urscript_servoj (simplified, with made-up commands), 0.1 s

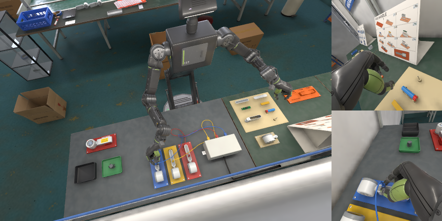R joints 32 25 -16 83 -10 -82 119, 624 -400 84, 67 4 -74, -8 -99 -12, 0, tips 17 36 124, 16 57 125, 7 45 63, -10 43 56, -22 41 51. L joints 6 52 3 119 7 -92 72, 453 494 161, 28 17 -95, -47 -83 -29, 16, tips 15 -25 124, 15 -69 125, 6 -43 74, -10 -40 66, -21 -39 60. Torso joints 434. Base. Camera 823 -314 1043, -49 6 -87, 24 97 -7
right: servoj([0.5554, 0.4419, -0.2758, 1.4491, -0.1768, -1.4276, 2.0810])
right: rq_move(254)
right: set_thumb([0.017, 0.036, 0.124])
right: set_index([0.016, 0.057, 0.125])
right: set_middle([0.007, 0.045, 0.063])
right: set_ring([-0.010, 0.043, 0.056])
right: set_little([-0.022, 0.041, 0.051])
left: servoj([0.0995, 0.9043, 0.0562, 2.0740, 0.1274, -1.6123, 1.2482])
left: rq_move(213)
left: set_thumb([0.015, -0.025, 0.124])
left: set_index([0.015, -0.069, 0.125])
left: set_middle([0.006, -0.043, 0.074])
left: set_ring([-0.010, -0.040, 0.066])
left: set_little([-0.021, -0.039, 0.060])
set_torso([0.434])
set_base([0.000, 0.000, 0.0000])

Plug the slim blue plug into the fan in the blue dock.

right: servoj([0.5514, 0.4367, -0.2775, 1.4329, -0.1803, -1.4144, 2.0867])
right: rq_move(255)
right: set_thumb([0.018, 0.059, 0.114])
right: set_index([0.021, 0.033, 0.114])
right: set_ring([-0.011, 0.042, 0.056])
right: set_little([-0.021, 0.041, 0.051])
left: servoj([0.1014, 0.9040, 0.0544, 2.0731, 0.1270, -1.6128, 1.2479])
left: set_thumb([0.015, -0.024, 0.124])
left: set_index([0.015, -0.068, 0.125])
left: set_little([-0.022, -0.039, 0.059])
set_base([0.000, 0.000, 0.0001])
